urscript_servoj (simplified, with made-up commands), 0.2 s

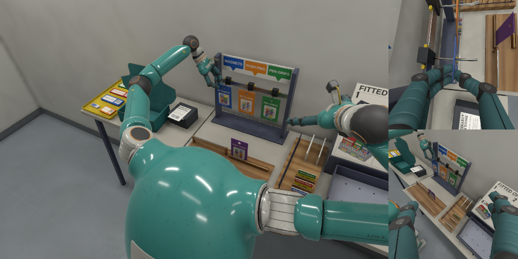R joints 51 95 46 132 -59 93 -65, 270 -240 507, 72 44 -54, 64 -73 24, 126, tips 0 -75 146, 12 74 147, -12 74 147. L joints 88 61 -49 66 -75 87 -155, 615 234 255, 15 -47 -87, -99 -2 -16, 0, tips 0 8 145, 12 -7 146, -12 -7 146. Torso joints 461. Base. Camera -371 -276 983, 61 42 -67, 51 -86 -7
right: servoj([0.8979, 1.6493, 0.8042, 2.3069, -1.0299, 1.6249, -1.1325])
right: rq_move(0)
right: set_thumb([0.000, -0.075, 0.146])
right: set_index([0.012, 0.074, 0.147])
right: set_middle([-0.012, 0.074, 0.147])
left: servoj([1.5428, 1.0666, -0.8498, 1.1592, -1.3104, 1.5143, -2.7048])
left: rq_move(255)
left: set_thumb([0.000, 0.008, 0.145])
left: set_index([0.012, -0.007, 0.146])
left: set_middle([-0.012, -0.007, 0.146])
set_torso([0.461])
set_base([0.000, 0.000, 0.0000])

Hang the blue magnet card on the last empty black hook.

left: rq_move(254)
left: set_thumb([0.000, 0.009, 0.145])
left: set_index([0.012, -0.008, 0.146])
left: set_middle([-0.012, -0.008, 0.146])
